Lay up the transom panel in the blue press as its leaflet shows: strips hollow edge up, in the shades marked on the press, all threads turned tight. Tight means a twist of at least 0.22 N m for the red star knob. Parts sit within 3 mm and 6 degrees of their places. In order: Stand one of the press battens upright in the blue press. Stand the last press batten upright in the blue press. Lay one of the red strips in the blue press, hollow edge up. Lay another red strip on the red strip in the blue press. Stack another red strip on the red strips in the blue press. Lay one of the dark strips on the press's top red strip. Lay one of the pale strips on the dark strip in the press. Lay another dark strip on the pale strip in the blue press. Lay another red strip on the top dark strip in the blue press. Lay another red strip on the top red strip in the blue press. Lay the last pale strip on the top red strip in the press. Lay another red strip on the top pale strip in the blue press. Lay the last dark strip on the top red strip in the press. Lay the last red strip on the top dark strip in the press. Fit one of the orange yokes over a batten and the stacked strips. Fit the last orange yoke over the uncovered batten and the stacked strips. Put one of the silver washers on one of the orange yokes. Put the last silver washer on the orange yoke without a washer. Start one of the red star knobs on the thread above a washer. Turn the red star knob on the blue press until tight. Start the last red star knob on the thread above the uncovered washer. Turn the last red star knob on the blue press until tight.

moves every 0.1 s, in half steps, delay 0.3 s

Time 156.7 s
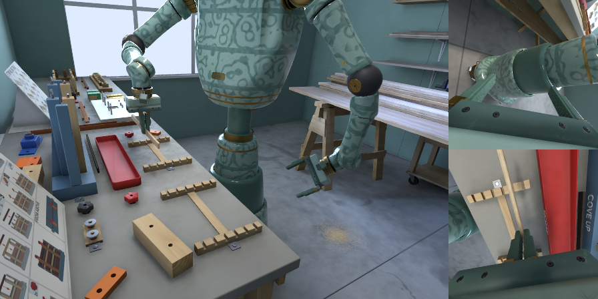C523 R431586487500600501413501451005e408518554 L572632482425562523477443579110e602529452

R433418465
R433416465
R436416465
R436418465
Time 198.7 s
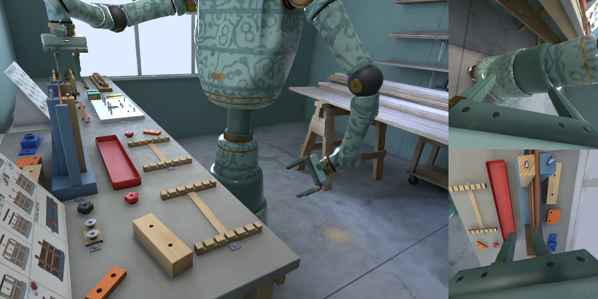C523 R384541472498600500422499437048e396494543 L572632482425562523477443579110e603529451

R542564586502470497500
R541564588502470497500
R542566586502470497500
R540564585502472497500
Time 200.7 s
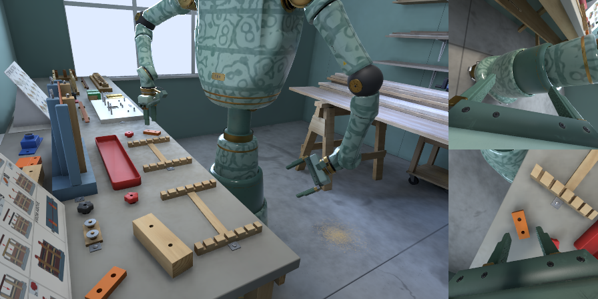C523 R421601555500600500473501404052e409494604 L572632482425562523477443579110e603529451

hold
R500504500500498500492
R500508500
R500518500
R502526501
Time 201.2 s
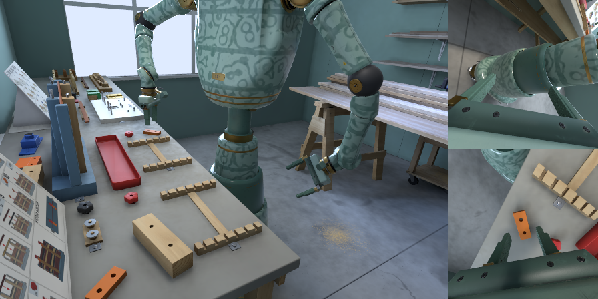C523 R421601556500600501473501404052e410494604 L572632482425562523477443579110e603529451

R502532501
R500532503
R500532500
R500530500
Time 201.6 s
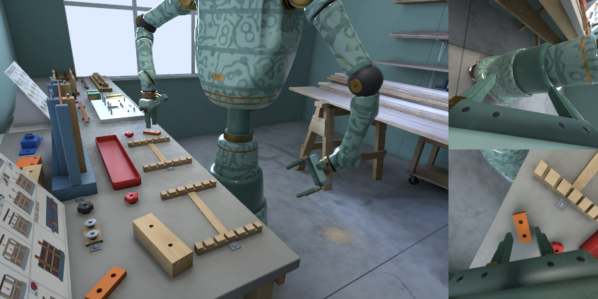C523 R421606556500600501474501404044e410497603 L572632482425562523477443579110e603529451

R500524500
R500514500
R500506500
hold
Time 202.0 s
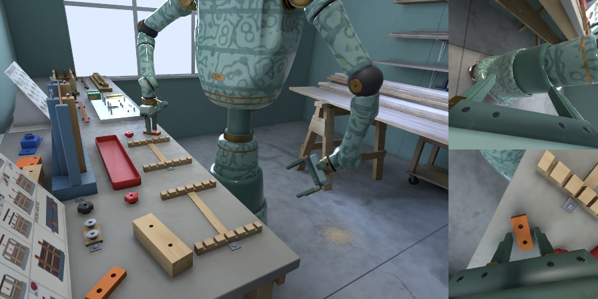C523 R421613556500600501474501403044e412502602 L572632482425562523477443579110e603529451

hold
R500498500500500500460
R500498500500500500460
R500500500500500500471
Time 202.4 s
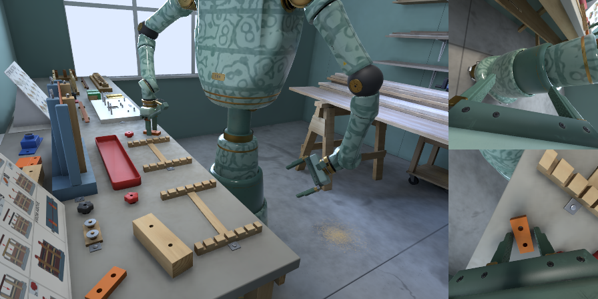C523 R421614556500600501474501403044e413504601 L572632482425562523477443579110e603529451

R500500500
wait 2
R500494500
R500486500
R498468499
R495450496
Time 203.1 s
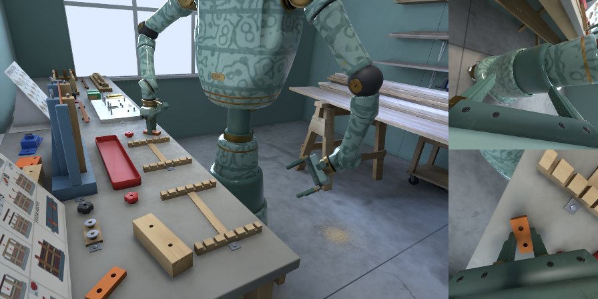C523 R421614556500600501474501403029e413504601 L572632482425562523477443579110e603529451

R485436483500496500500
R472430471497494500500
R459426455496492502500
R449424445496490502500
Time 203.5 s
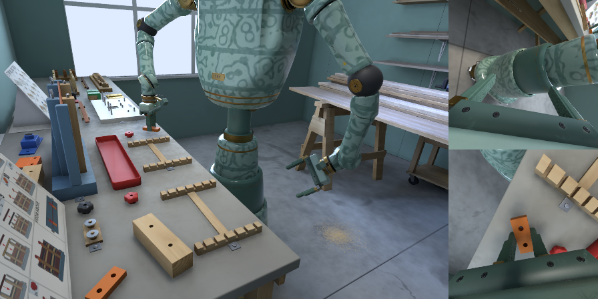C523 R421608556500600501474501403029e411499603 L572632482425562523477443579110e603529451

R444424441496490502500
R444422441494490501500
R444422441494490501500
R444422441496488502500
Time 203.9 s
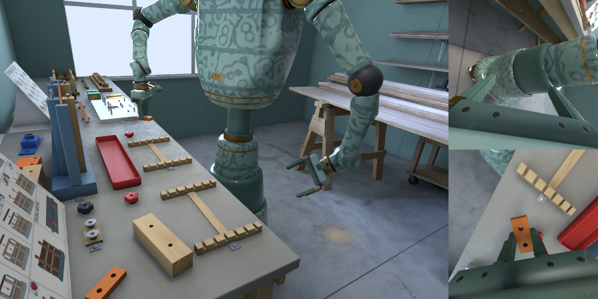C523 R413592547499600498479498402029e407490602 L572632482425562523477443579110e603529451

R446424440498486503500
R447424441500486503500
R447424441502482504500
R448424439505480504500
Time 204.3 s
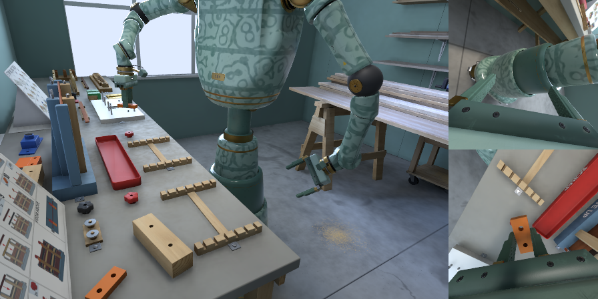C523 R401576535498600495487495401029e404486600 L572632482425562523477443579110e603529451

R450424438506480505500
R450424438506480505500
R451424439506478505500
R450424441506478505500
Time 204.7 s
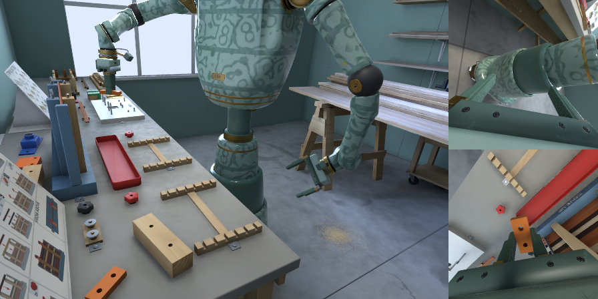C523 R390560522497600496500496400029e401488594 L572632482425562523477443579110e603529451

R450424441505478507500
R450426441505478507500
R450436438505478504500
R450454438503476500500
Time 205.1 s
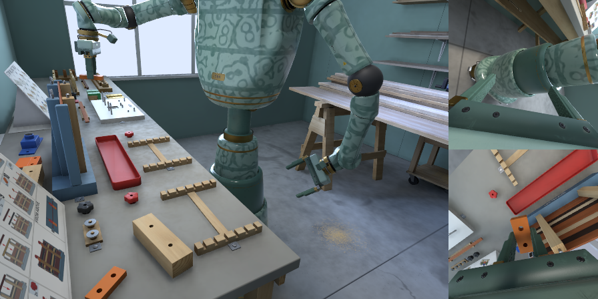C523 R380543509494600499516500401029e397491580 L572632482425562523477443579110e603529451

R451492439502472494500
R458526447501470488500
R471544462499476489500
R485542480498486493500
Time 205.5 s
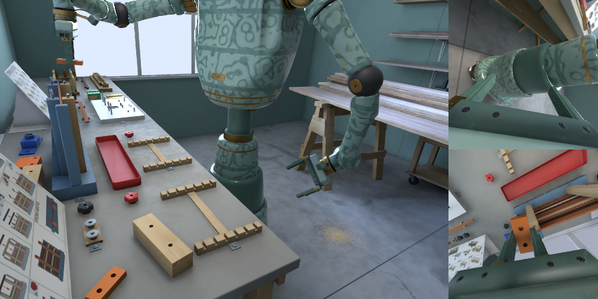C523 R369530495492600501533504406029e393490563 L572632482425562523477443579110e603529451

R495532493
R498518499
hold
hold
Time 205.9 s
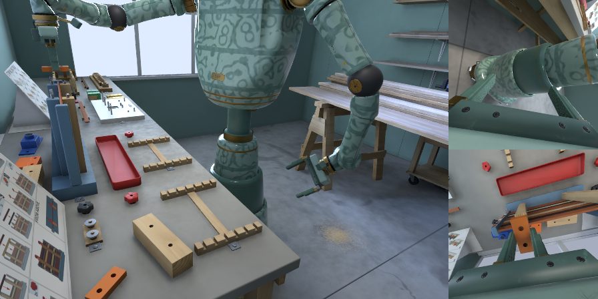C523 R363537487500600501549501413029e395493550 L572632482425562523477443579110e603529451

R500500503
hold
hold
hold
